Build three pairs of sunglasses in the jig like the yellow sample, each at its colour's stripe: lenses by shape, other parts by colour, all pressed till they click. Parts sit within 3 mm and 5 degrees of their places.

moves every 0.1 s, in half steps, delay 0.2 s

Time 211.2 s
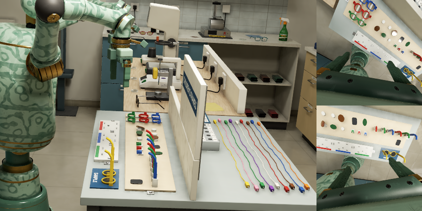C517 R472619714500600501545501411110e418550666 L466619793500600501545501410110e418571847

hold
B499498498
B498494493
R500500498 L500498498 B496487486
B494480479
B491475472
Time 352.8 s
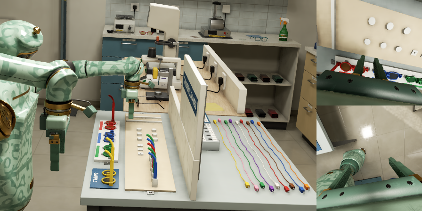C517 R444637569500600500507500400110e376570546 L482676784500600501506501400026e411629792

L504500384
L504500384
L504500384
L506498384
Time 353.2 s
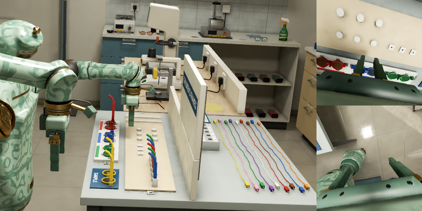C517 R444637569500600500507500400110e376570546 L483676760501600501506501400026e419628789

L506498386
L506500386
L508498385500500498500
L512500387
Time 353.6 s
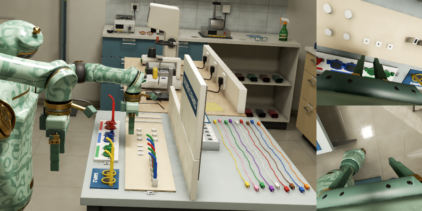C517 R444637569501600500507500400110e375570546 L485676736501600501506501400026e431627781

L523498389
L540500394498500498500
L550502405
L545514428
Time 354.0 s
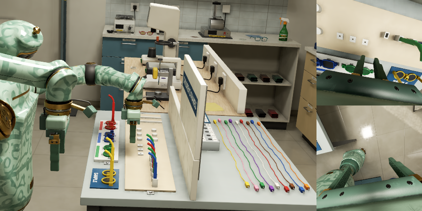C517 R444637569501600500507500400110e375570546 L489676713501600501506501400026e445625767

L535522452
L521518476
hold
hold
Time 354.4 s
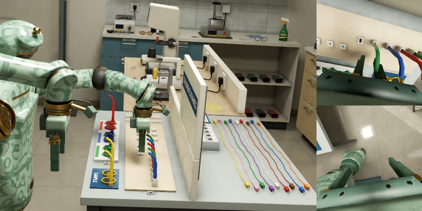C517 R444637568500600500507500400110e375570546 L497679700502600501507501400026e452626757

hold
L498500502500500498500
hold
hold
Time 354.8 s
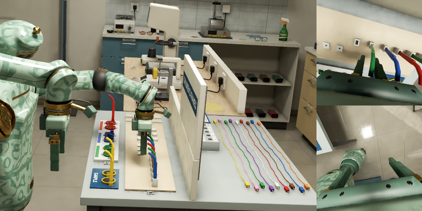C517 R444637569501600500507500400110e375570546 L498679699502600500506500400026e452627756

L500498500
hold
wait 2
L516498501
L533498501
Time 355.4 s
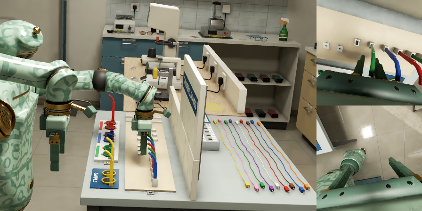C517 R444637568501600500507500400110e375570546 L498679699503600500506500400026e452627756

L539498502
L533496501
L523496502
L512498500
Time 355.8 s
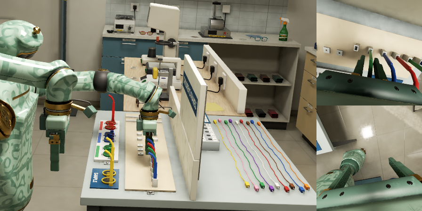C517 R444637568501600500507500400110e375570546 L503679699502600500506500400026e454627753

hold
hold
L500498500500500500474
hold
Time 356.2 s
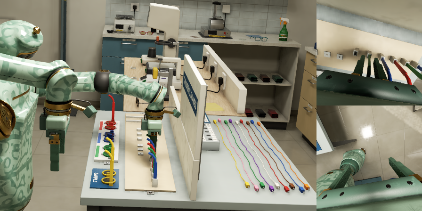C517 R444637568501600500507500400110e375570546 L506679699503600500506500400026e455627751

hold
hold
hold
hold
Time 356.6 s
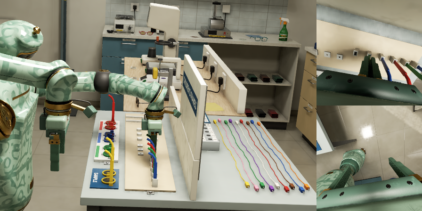C517 R444637568500600500507500400110e375570546 L507679699503600500506500400007e455627751

L498482500
L498464500
L496452501
L493450505
L474464526
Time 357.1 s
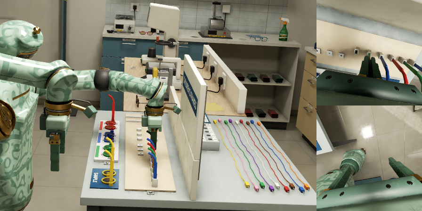C517 R444637568501600500507500400110e375570546 L506673699503600500506500400007e454624751

L452482552e469496562
L434494569
L429498576501502504500
L429500576
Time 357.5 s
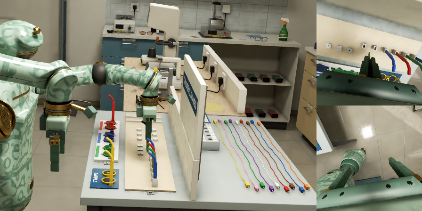C517 R444637569500600501507501400110e375570546 L498668708504600500506500400007e448622762

L429500574501500504500
L429500576
L429502576
L429504574501500504500
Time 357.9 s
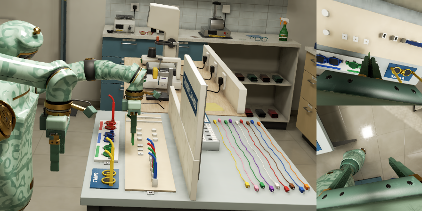C517 R444637568500600501507501400110e375570546 L484668723502600500506500400007e435621777

L434506569
L448512555
L464518538
L479514522500500502500
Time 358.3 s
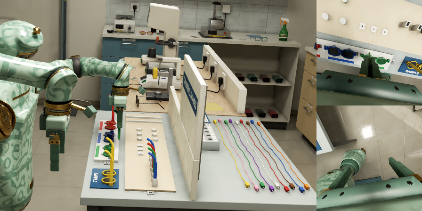C517 R444637569501600501507501400110e375570546 L471669737501600500506500400007e420623788

hold
hold
hold
hold
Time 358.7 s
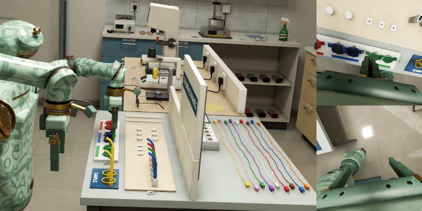C517 R444637569501600500507500400110e375570546 L468671740500600500506500400007e416624790

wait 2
L488510498
L477520498
L482522501
L494516501500500502500
L500510500
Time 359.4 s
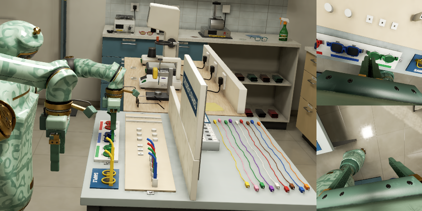C517 R444637569500600500507500400110e375570546 L465674739500600500506500400007e414625791

L500508500
hold
hold
hold
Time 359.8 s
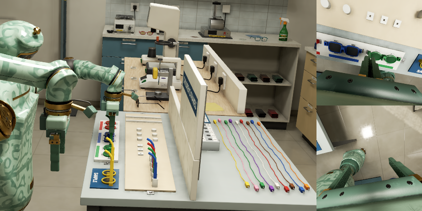C517 R444637568500600500507500400110e375570546 L465676740499600501506501400007e415626791

hold
L500508500
L500516500
L498520500
L498528500
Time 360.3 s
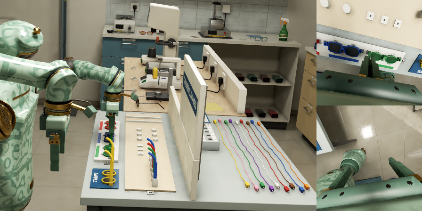C517 R444637568501600500507500400110e375570546 L465676740500600500506500400007e415626791

hold
hold
L500518502
L498510502
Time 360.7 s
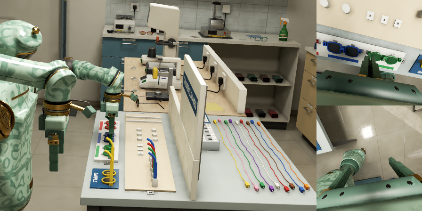C517 R444637568501600501507501400110e376570546 L465677740500600501506501400007e414626791

L498502502
L498496502
L498494500
hold
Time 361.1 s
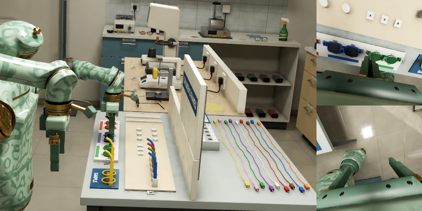C517 R444637568500600501507500400110e375570546 L465677740500600500506500400007e414626791

hold
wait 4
L500502500
L500504500500500500511
hold
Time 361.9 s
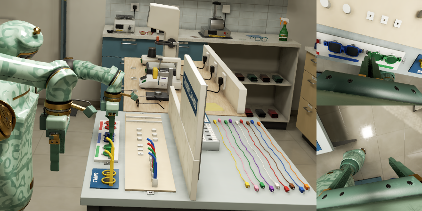C517 R444637568501600500507500400110e375570546 L465676740500600500506500400007e414626791

hold
hold
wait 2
L518498501
L539496504
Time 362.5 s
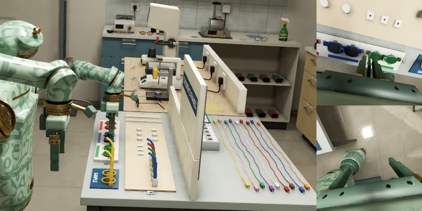C517 R444637569501600500507500400110e375570546 L465677740500600500506500400018e414626791

L557496503
L562496496500500500508
L559496466500500498500
L552496433
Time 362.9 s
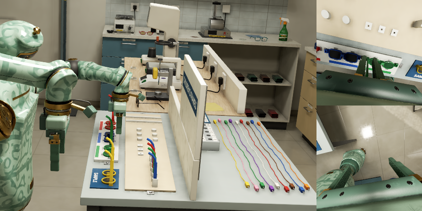C517 R444637569501600500507500400110e375570546 L475676740499600500506500400026e422626787

L542498408
L530500398
L520500396499500496500
L514498395e559502436
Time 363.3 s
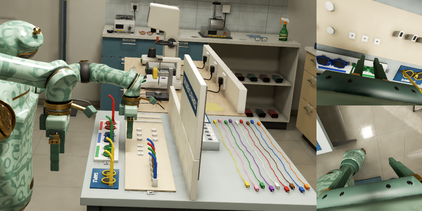C517 R444637568501600500507500400110e375570546 L485676723500600500506500400026e436625777

L516498394
L522500397
L538502405
L550504417
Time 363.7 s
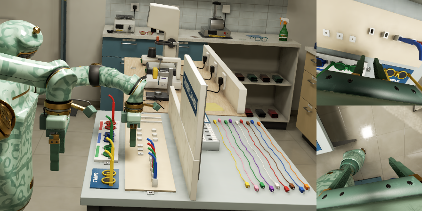C517 R444637568500600500507500400110e376570546 L489676702501600501506500400026e448625762

L547512438497500496500
L532522460
L517518481
hold
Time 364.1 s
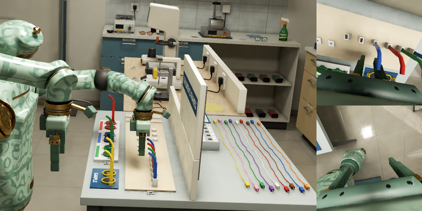C517 R444637568500600500507500400110e376570546 L498679688502600500506500400026e456626748

hold
hold
hold
hold
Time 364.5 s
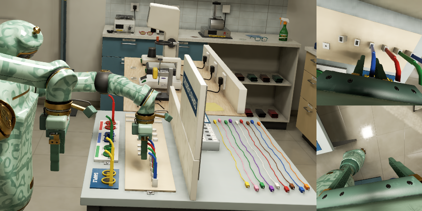C517 R444637568501600500507500400110e375570546 L499680688503600500506499400026e456627747

hold
L516498501
L533498501502500500500
L536498500
L533496501
L523496502
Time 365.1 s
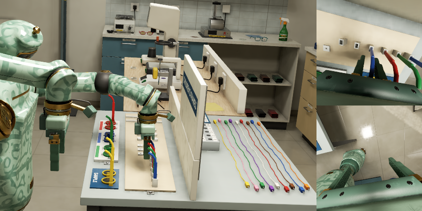C517 R444637569501600500507500400110e375570546 L503679688502600500506500400026e457627744

L512498500
hold
hold
L500498500500500500474
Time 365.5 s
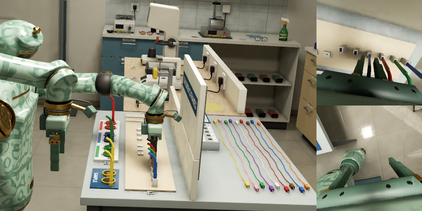C517 R444637569501600500507500400110e375570546 L507679688502600500506500400026e458627742

hold
hold
L498500500
hold
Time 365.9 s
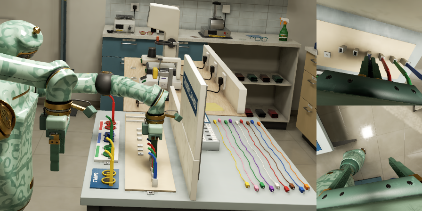C517 R444637568500600500507500400110e375570546 L507679688502600500506500400007e458627742

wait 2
L498482500
L498464500
L498450500
L495450507
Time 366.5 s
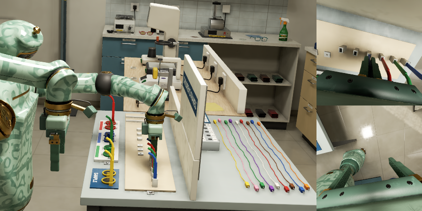C517 R444637569500600500507500400110e376570546 L507677688503600500506500400007e458625742

L482464537
L465482574
L455494598e458506596
L450498607
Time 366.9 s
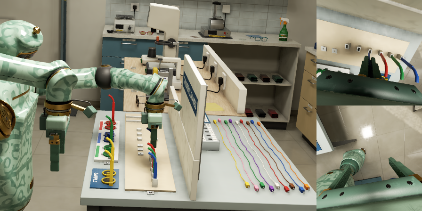C517 R444637568500600501507501400110e375570546 L506669691503600501506500400007e457620745

L452502605
L452502605
L450500607501500504500
L450500607
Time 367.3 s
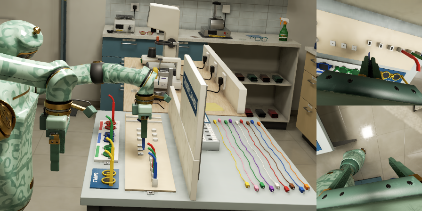C517 R444637568500600501507501400110e375570546 L495668714503600500506500400007e443622769

L452500607
L452502605
L452500605
L450500607500500502500
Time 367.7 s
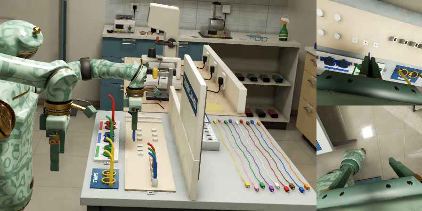C517 R444637569501600501507501400110e375570546 L485668736502600500506500400007e427623784

L452500607
L452500607
L452502605
L455504598
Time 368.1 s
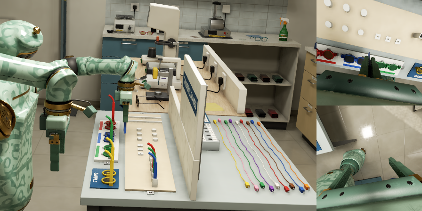C517 R444637569501600501507501400110e375570546 L475668758501600500506500400007e409624793

L462512581
L473518559500500502500
L487514530
L496506511
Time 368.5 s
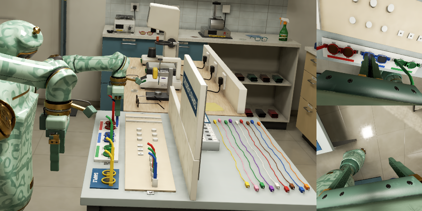C517 R444637569501600501507501400110e375570546 L466670776501600500506500400007e397625796

hold
hold
hold
hold
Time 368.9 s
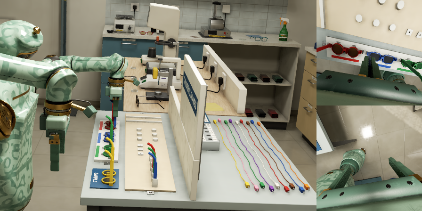C517 R444637569501600500507500400110e375570546 L465671779500600500506500400007e396625796

hold
L488508498502500502500
L477518498
L482520499
L494514501
L500510500
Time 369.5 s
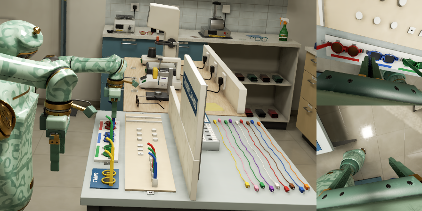C517 R444637569500600500507500400110e375570546 L463673778500600501506501400007e394626797

L502510500
hold
hold
hold
